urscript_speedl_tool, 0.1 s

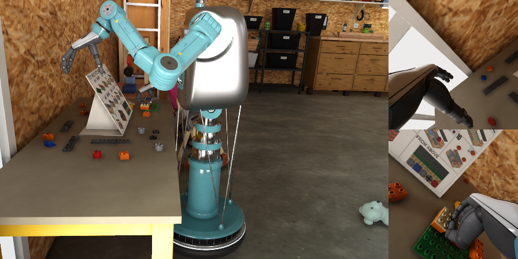R -266 474 1893, -1 100 0, -100 -1 -4, 1, tips 17 35 104, 19 58 105, 6 43 74. L -380 182 1185, 0 100 0, 99 0 17, 96, tips 15 12 123, 21 -106 124, 4 -106 125. Base. Camera 1223, 1 31 95, 100 -5 0

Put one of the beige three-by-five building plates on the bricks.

speedl(in_tool([0.000, 0.001, 0.006, 0.00, 0.00, 0.00]), a=5) # right
rq_move(247) # right
set_thumb([-0.002, -0.004, 0.012]) # right
set_index([-0.001, 0.001, 0.014]) # right
set_middle([0.000, 0.000, 0.000]) # right
speedl(in_tool([0.000, 0.000, 0.000, 0.00, 0.00, 0.00]), a=5) # left
rq_move(0) # left
set_thumb([0.000, 0.000, 0.000]) # left
set_index([0.000, 0.000, 0.000]) # left
set_middle([0.000, 0.000, 0.000]) # left
set_base([0.000, 0.000, 0.00])
